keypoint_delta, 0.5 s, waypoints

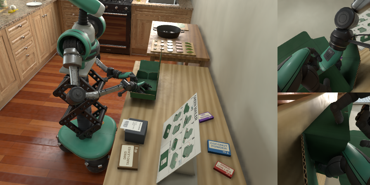R 110 907 1278, 78 63 -8, 12 -2 99, 0, tips 16 36 124, 23 49 125, 5 49 124, -12 48 120, -28 88 110. L 16 855 1313, 72 59 -38, -52 81 27, 33, tips 15 -14 109, 16 -81 110, 6 -43 74, -10 -40 66, -22 -39 60. Base. Camera 935, 3 57 82, 100 -5 0

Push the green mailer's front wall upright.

R498510515495497471502497479t502517494i497492496m500497499r500500500l500501499 L508444587447531498447547470t499500500m500500500r500500499l500500499 B500500500
